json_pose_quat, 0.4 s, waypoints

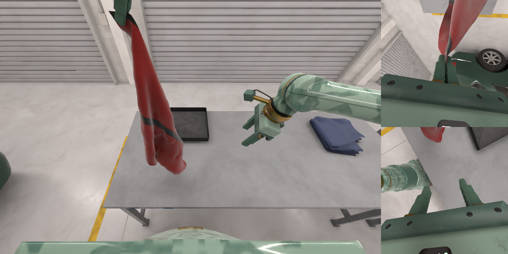R 406 -192 1284, 16 29 -94, 96 -26 8, 60. L 489 150 1597, 32 46 -83, -93 32 -18, 2. Base. Head 0 49. Camera 91 -1 1683, 66 0 -75, 0 -100 0
{"right": {"position": [0.406, -0.192, 1.284], "rotation": [0.067, -0.777, -0.606, -0.155], "gripper": 0.060}, "left": {"position": [0.489, 0.150, 1.597], "rotation": [0.277, -0.576, 0.764, 0.091], "gripper": 0.002}, "base": [0.000, 0.000, 0.000], "head": [-0.002, 0.850]}

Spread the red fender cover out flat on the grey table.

{"right": {"position": [0.380, -0.180, 1.239], "rotation": [0.096, -0.800, -0.549, -0.225]}, "left": {"position": [0.485, 0.138, 1.592], "rotation": [0.200, -0.665, 0.718, 0.049], "gripper": 0.000}, "head": [-0.005, 0.850]}
